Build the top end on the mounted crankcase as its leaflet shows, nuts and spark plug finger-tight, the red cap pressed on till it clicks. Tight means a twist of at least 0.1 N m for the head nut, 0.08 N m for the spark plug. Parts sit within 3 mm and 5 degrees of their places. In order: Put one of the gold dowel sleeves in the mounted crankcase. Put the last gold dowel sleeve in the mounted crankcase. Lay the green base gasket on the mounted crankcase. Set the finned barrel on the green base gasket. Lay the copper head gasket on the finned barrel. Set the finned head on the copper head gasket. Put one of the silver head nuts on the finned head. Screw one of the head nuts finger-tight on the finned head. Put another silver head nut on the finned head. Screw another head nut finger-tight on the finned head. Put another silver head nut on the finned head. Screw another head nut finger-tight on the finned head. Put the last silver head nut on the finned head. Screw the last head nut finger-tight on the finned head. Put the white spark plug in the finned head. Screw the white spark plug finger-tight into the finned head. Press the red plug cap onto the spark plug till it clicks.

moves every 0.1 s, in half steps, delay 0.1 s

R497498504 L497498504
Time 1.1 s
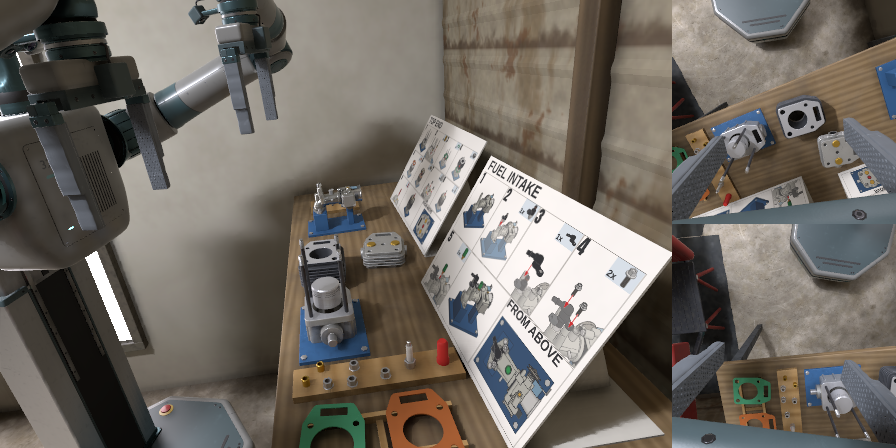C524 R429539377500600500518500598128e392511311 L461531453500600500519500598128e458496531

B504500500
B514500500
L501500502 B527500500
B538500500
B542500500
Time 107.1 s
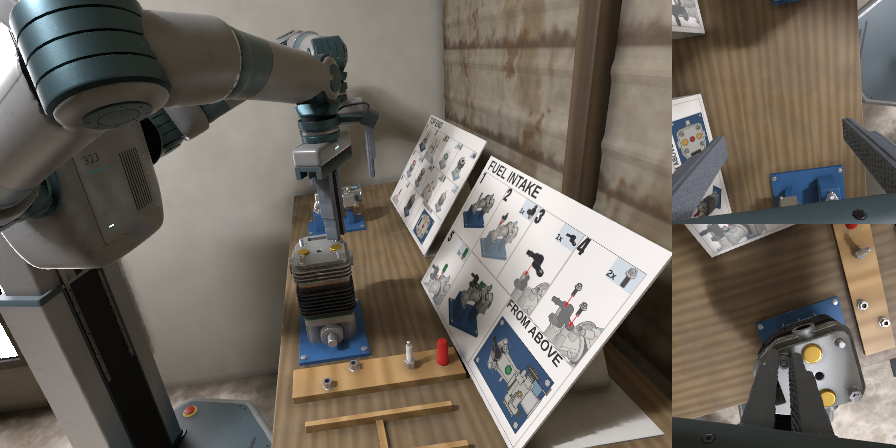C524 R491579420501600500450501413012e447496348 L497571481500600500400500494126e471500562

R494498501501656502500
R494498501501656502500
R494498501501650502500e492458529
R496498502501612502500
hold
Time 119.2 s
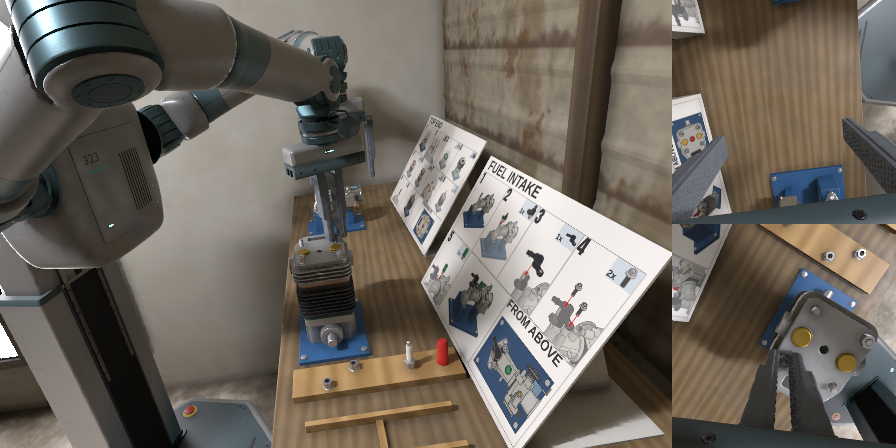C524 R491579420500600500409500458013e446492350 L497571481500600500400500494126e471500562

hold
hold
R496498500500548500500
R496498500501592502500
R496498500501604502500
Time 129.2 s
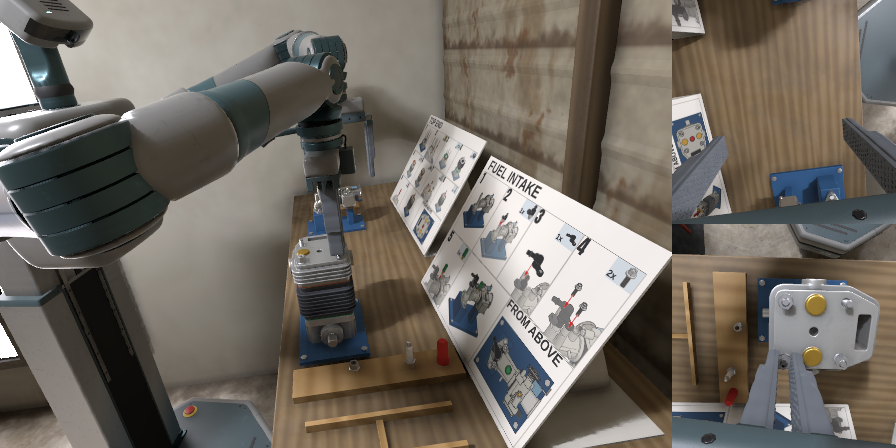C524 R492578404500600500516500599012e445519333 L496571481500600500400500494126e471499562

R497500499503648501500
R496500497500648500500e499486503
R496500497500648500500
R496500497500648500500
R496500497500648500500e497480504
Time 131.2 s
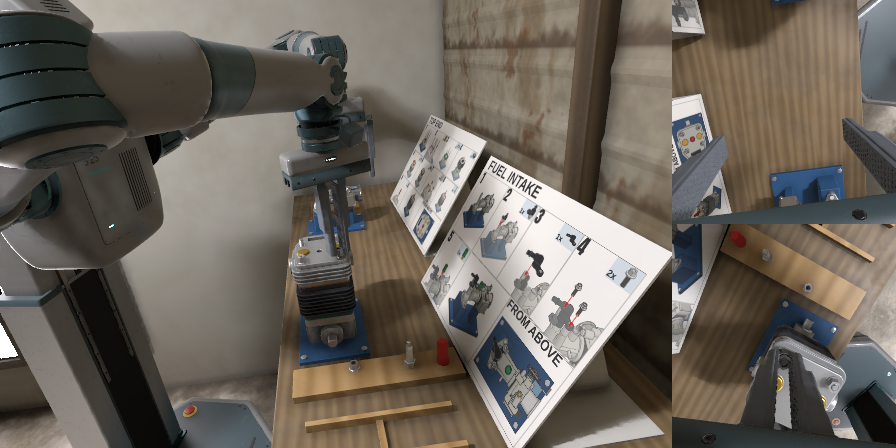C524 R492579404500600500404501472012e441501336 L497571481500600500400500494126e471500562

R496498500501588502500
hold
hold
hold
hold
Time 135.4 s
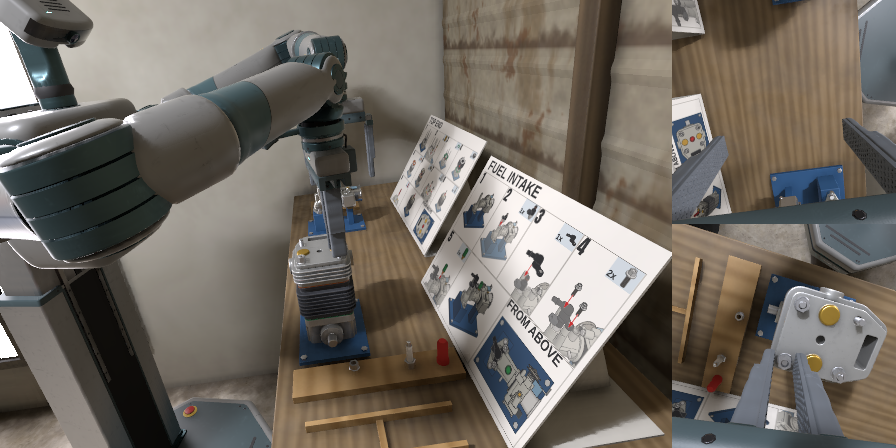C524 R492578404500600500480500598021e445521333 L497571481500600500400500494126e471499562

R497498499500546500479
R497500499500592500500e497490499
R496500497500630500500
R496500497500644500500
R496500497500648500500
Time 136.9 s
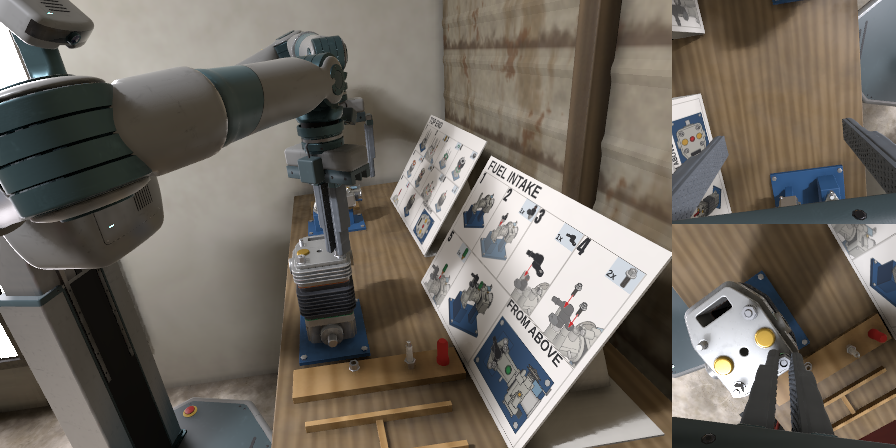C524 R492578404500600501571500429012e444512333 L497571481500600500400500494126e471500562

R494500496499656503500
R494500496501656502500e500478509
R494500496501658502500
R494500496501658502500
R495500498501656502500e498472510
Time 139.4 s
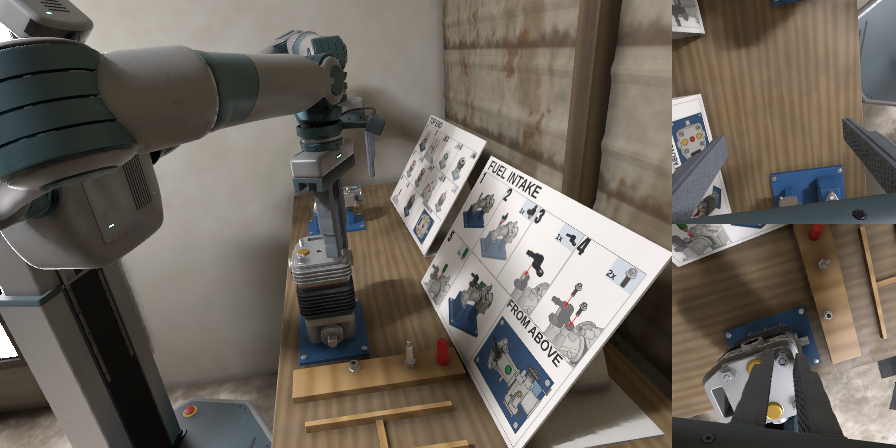C524 R492579404500600500471500404021e442506334 L496571481500600500400500494126e471500562

R497498499500344500500
R498498501500346500500e506524499
R497498499499348498500
R497498499499350498500
R497500499500350500500
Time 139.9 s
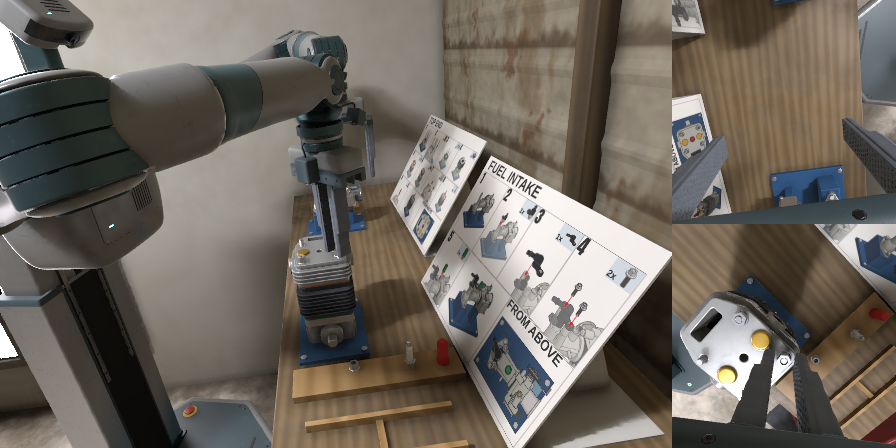C524 R492579404500600500571500429021e443511334 L497571481500600500400500494126e471500562

R497500499500352500500
R497500499500352500500e504518500
R497498499500352500500
R497496499499352498500
R498498501499352498500
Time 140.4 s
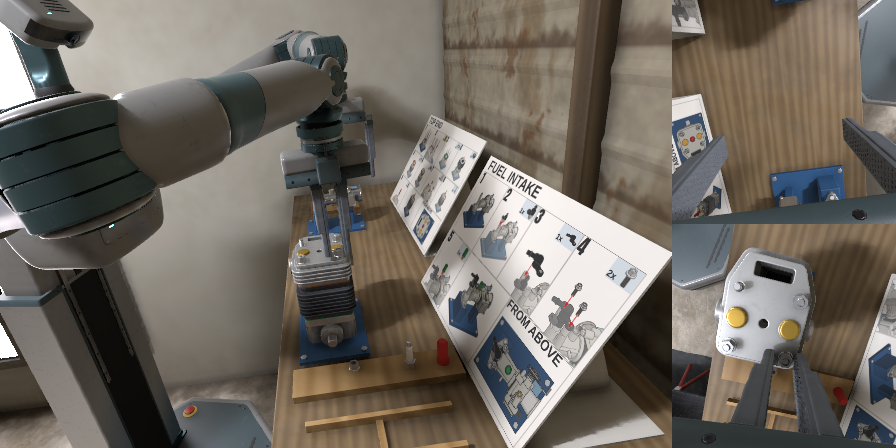C524 R492579404500600500597500526021e444515333 L497571481500600500400500494126e471500562

R498500501499352498500
R497500499497352499500
R497498499497352499500e507516505
R497498499498352501500
R497498499498372501500
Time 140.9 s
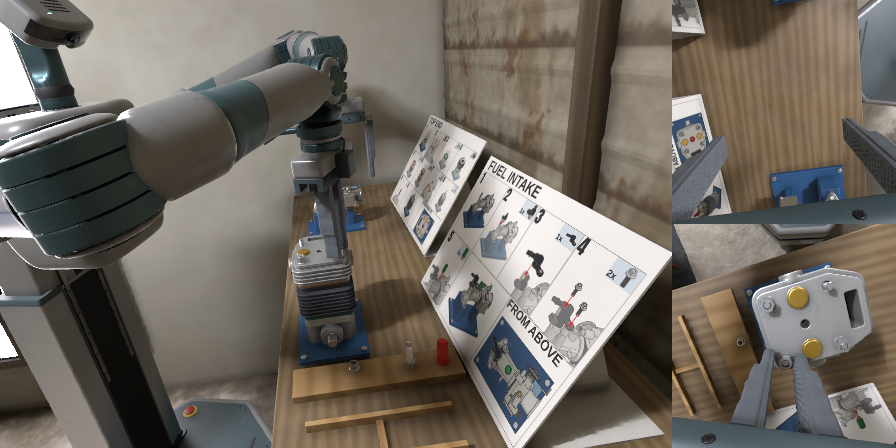C524 R492579404500600500517500599021e445520333 L497571481500600500400500494126e471500562

R497498499500416500500
hold
hold
hold
hold
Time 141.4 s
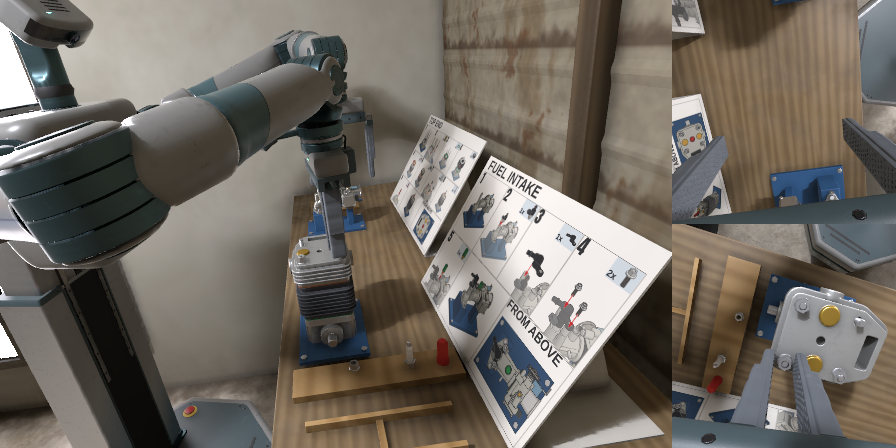C524 R492579404500600500480500598021e445521333 L497571481500600500400500494126e471500562

R498498501500546500479
R498500501500592500500e499486503
R498498501500630500500
R498498496500644500500
R498498496500648500500
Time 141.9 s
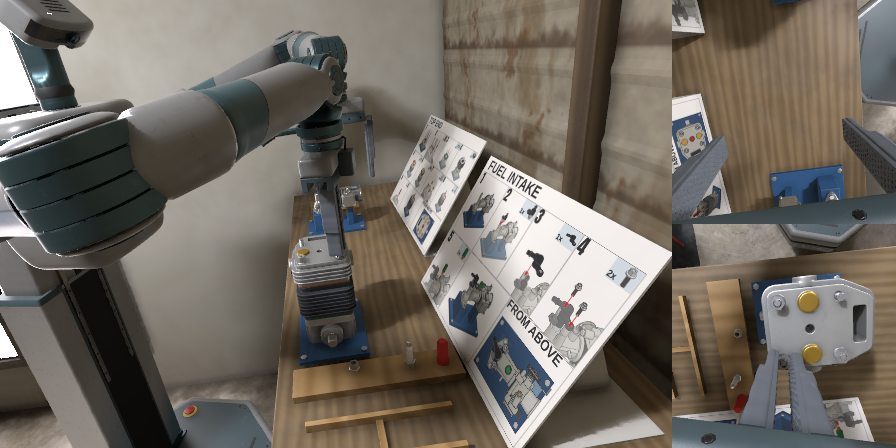C524 R492579404500600500528500596012e445519333 L496571481500600500400500494126e471500562

R498498496500648500500
R498498496500648500500
R497498495500648500500e499484503
R495498496500648500500
R495498496500650500500
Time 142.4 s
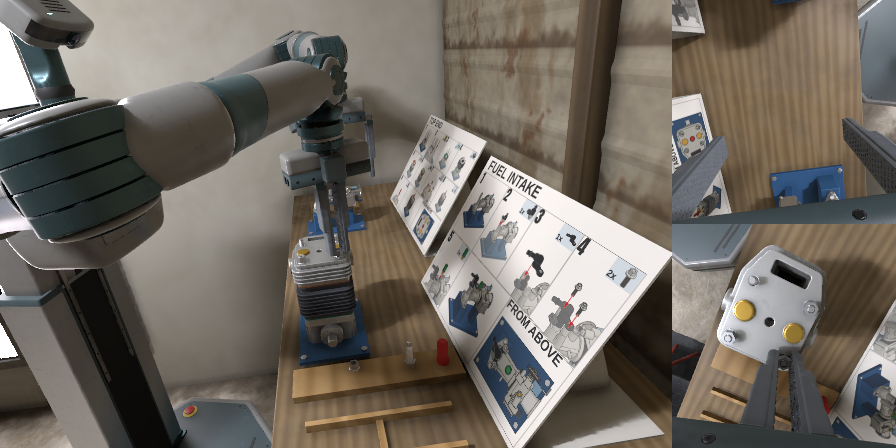C524 R492579405500600500597500525012e445517334 L497571481500600500400500494126e471500562

R495498496500650500500e496480502
R495498496500650500500
R495498496500650500500
R494498496501652502500e497478504
R494498496501654502500
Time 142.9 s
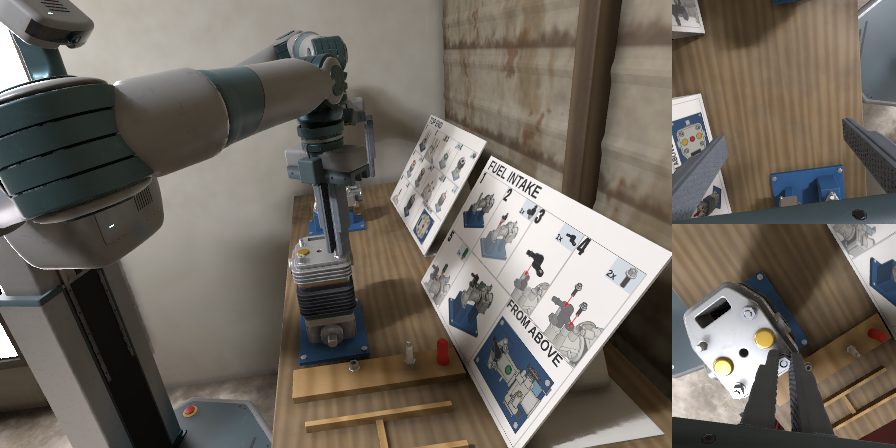C524 R492579405501600500570500429012e444512334 L497571481500600500400500494126e471500562

R494498496501654502500
R494498496501656502500
R492498497501656502500e497474508
R492498497501656502500
R492498497501656502500
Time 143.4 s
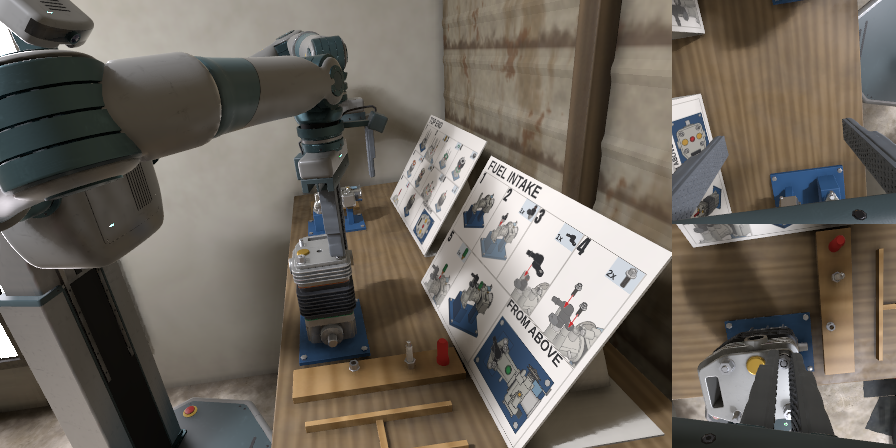C524 R492579404501600500470501405012e443508334 L497572481500600500400500494126e471499562

R493498499501656502500
R493498499501656502500
R493498499501656502500e498470514
R494498501501656502500
R494498501501634502500
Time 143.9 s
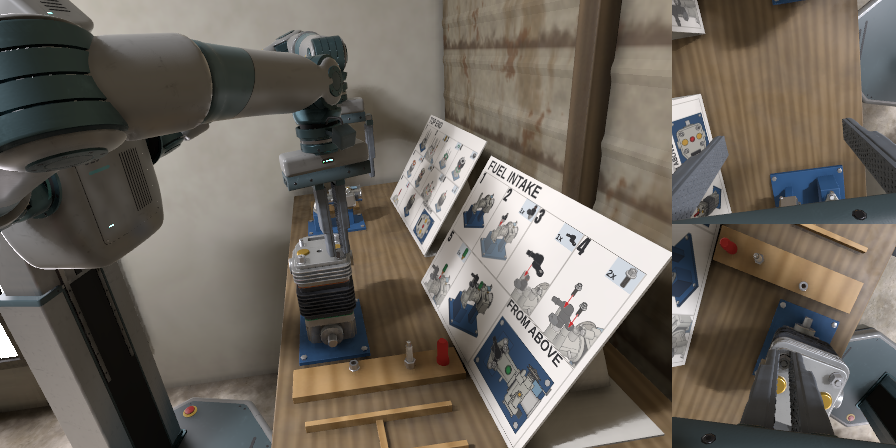C524 R492579404501600500401501483012e441502335 L497571481500600500400500494126e471500562

R496498500501588502500
hold
R496498500
hold
hold
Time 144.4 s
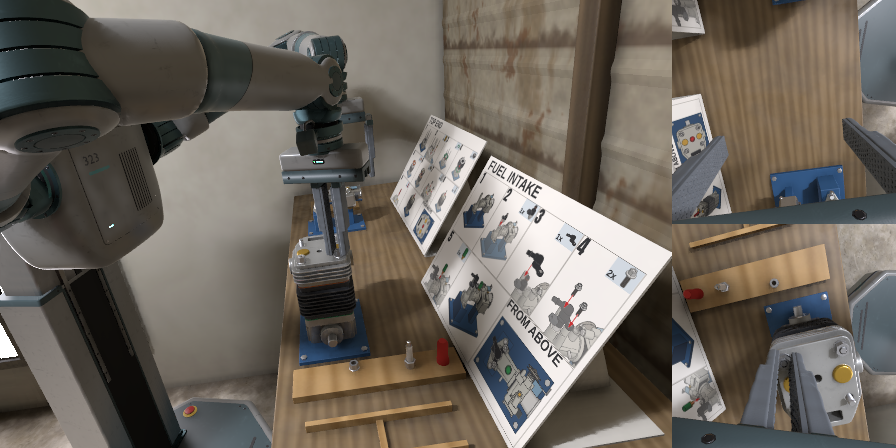C524 R492579404501600500405501532012e441498336 L497571481500600500400500494126e471500562

R496498500500452500515
R496498500500404500509
R497498499498364501500e509528495
R499500498498350501500
R499500498498346501500
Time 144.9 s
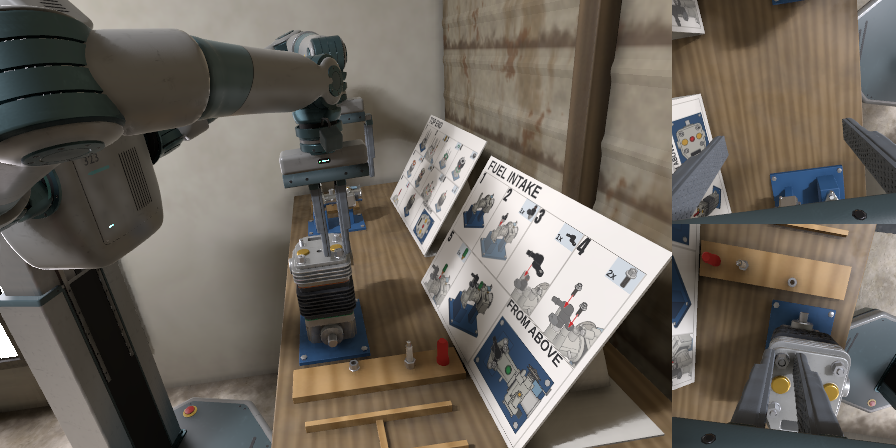C524 R492579404500600500402500482021e441501336 L496571481500600500400500494126e471500562

R498500501500344500500
R497498499500344500500
R497498499499344498500e506528495
R497498499499344498500
R497498499499344498500
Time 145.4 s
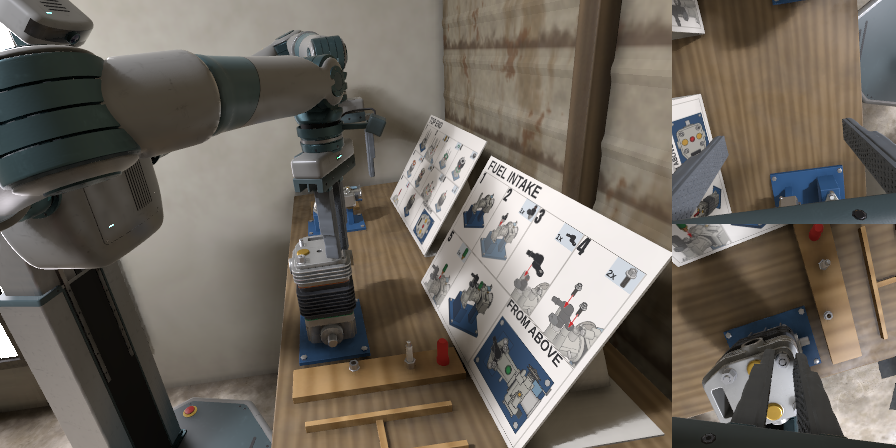C524 R492579404500600500471500404021e443507334 L497571481500600500400500494126e471500562

R498498501500344500500
R497500499500346500500e506524499
R497498499500348500500
R497498499500350500500
R497498499500350500500
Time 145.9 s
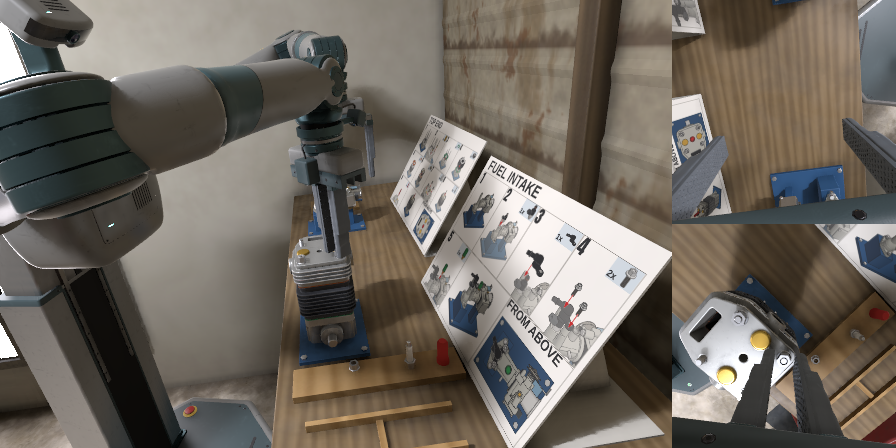C524 R492579404500600500571500429021e444511333 L497571481500600500400500494126e471499562

R497498499499352498500
R498500501499352498500e505520502
R497498499500352500500
R497498499498352501500
R497498499498352501500
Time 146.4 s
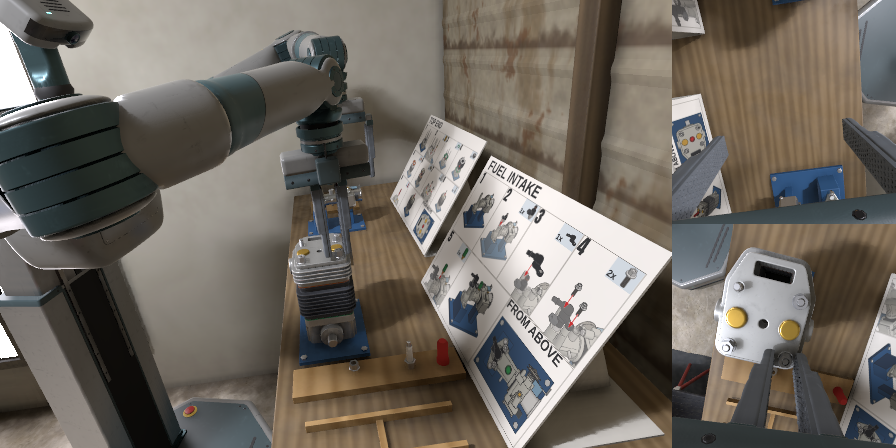C524 R492579404500600500597500525021e444516333 L497571481500600500400500494126e471500562

R498500501499352498500
R498498501499352498500e506518504
R497498499500352500500
R497498499500352500500
R497498499500372500500
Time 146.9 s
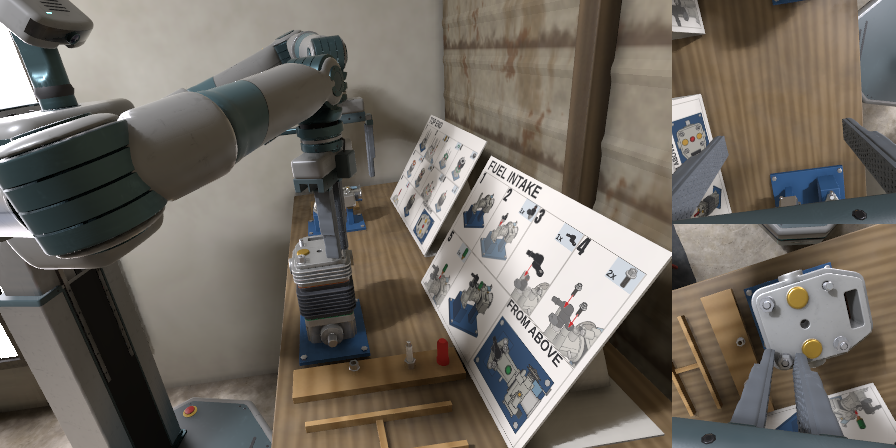C524 R492579404500600500527500596021e445519333 L497571481500600500400500494126e471500562

R497498499499416498500
hold
hold
R497500499500496500500
hold
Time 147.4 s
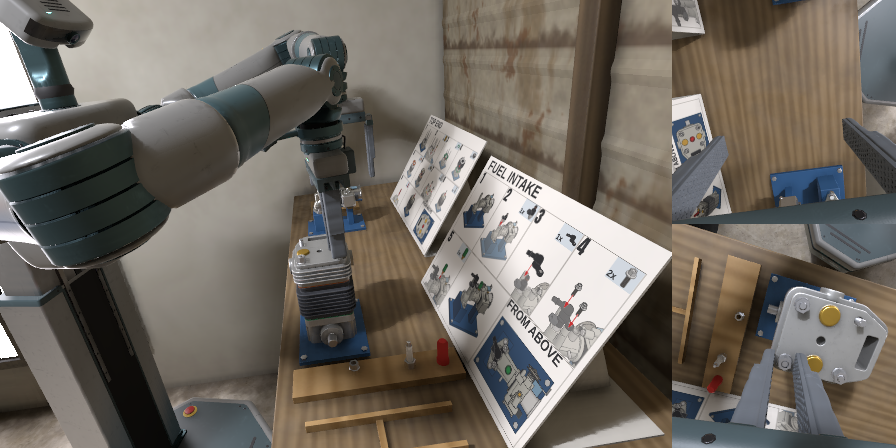C524 R492579404500600500480500598021e445522333 L497571481500600500400500494126e471500562

hold
R498498501
Re502494504
hold
R497498499500522500479
R497498499500564500500
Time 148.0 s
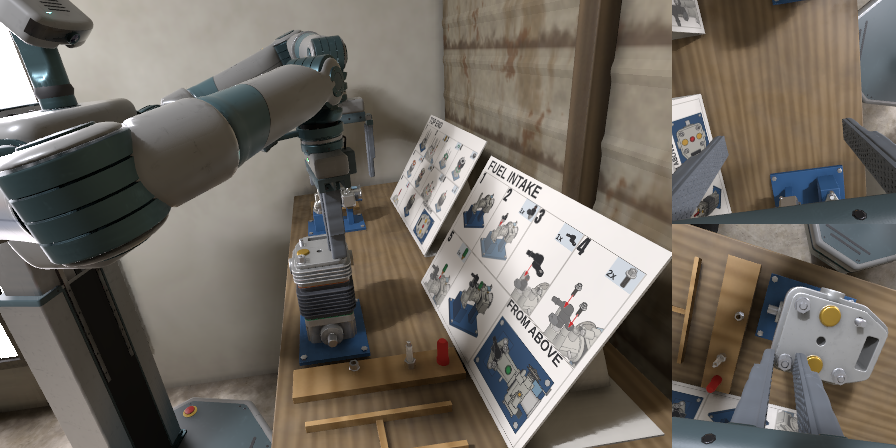C524 R492579404500600500480500598021e445521333 L497571481500600500400500494126e471500562

R498498496500608500500
R498498496500634500500
R498498496500646500500e499484503
R498498496500648500500
R498498496500648500500
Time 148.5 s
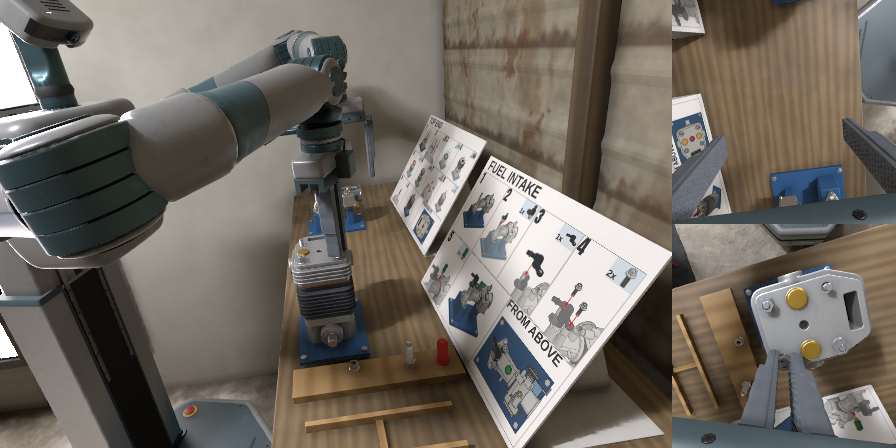C524 R492579405500600500545500589012e445519333 L497571481500600500400500494126e471500562

R498498496501648502500
R497498495501650502500e496480500
R497498495500650500500
R495498496500650500500
R495498496498650501500
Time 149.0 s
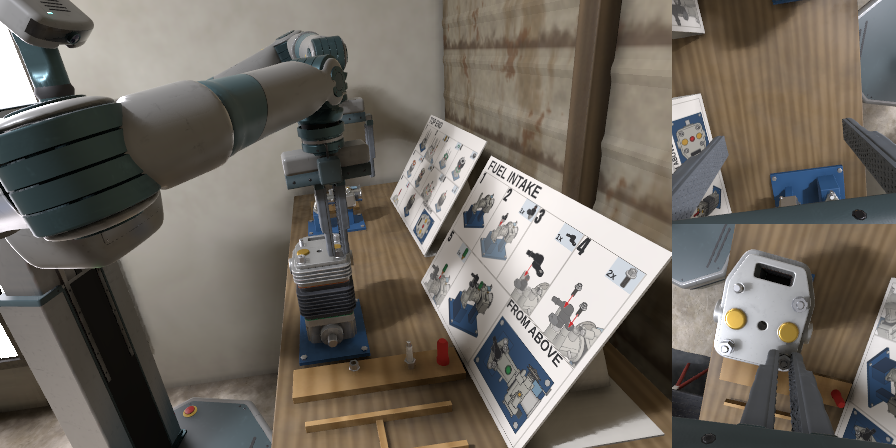C524 R492579405500600501600500507012e444515333 L497572481500600500400500494126e471500562

R495498496500650500500
R495498494501650502500e497480504
R493498495501652502500e498478505
R493498495501656502500e499478507
R494498496499656503500e499478507
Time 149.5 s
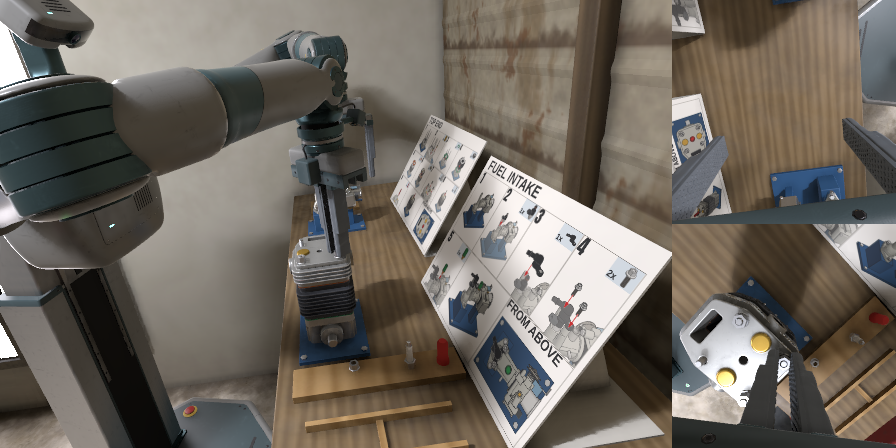C524 R492579405501600501556500417013e443511333 L497571481500600500400500494126e471500562

R492498497499656503500
R492498497501656502500
R492498497501656502500e498474510
R493498499501656502500
R493498499501656502500
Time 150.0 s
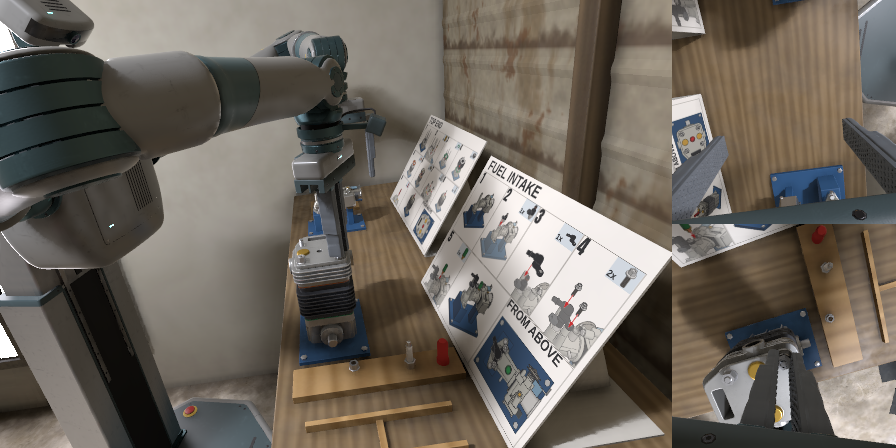C524 R492579404501600500452501412013e442507334 L497572481500600500400500494126e471500562

R493498499501658502500
R493498499501656502500e497470513
R494498501501654502500
R494498501501618502500
R496498500501570502500
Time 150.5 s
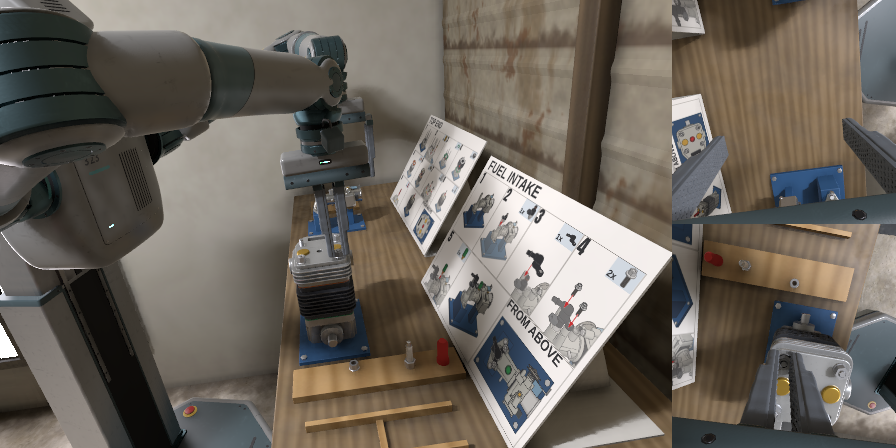C524 R492579404501600500400501502012e441500336 L497571481500600500400500494126e471500562

hold
hold
hold
hold
R496498500500454500514
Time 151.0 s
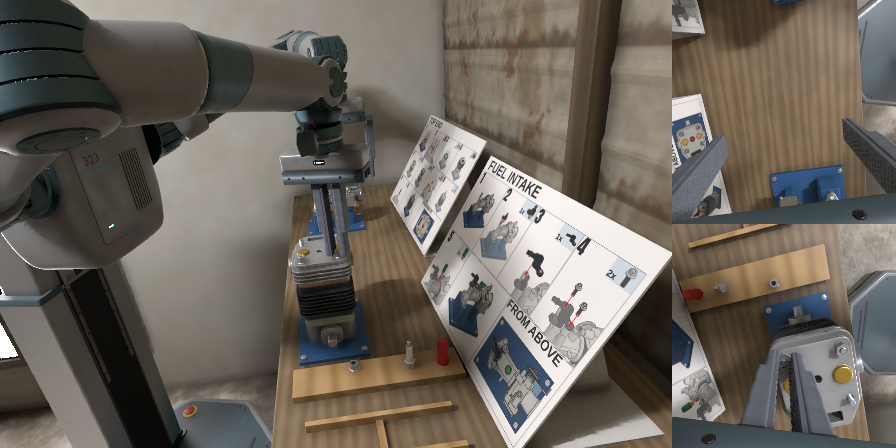C524 R492579404501600500405501532012e441499336 L497571481500600500400500494126e471500562

R496498500500408500509
R497498499500370500500
R497498499500356500500
R499500498500352500500e510528497
R498498501499350498500
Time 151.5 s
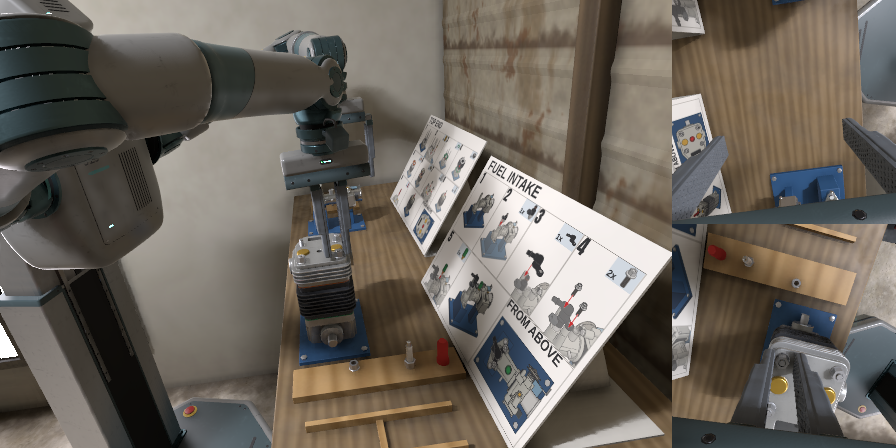C524 R492579404500600500404500474021e442503335 L496571481500600500400500494126e471500562

R498498501499350498500
R498498501499350498500
R497500499499352498500
R497500499499352498500
R497498499499352498500e506524499
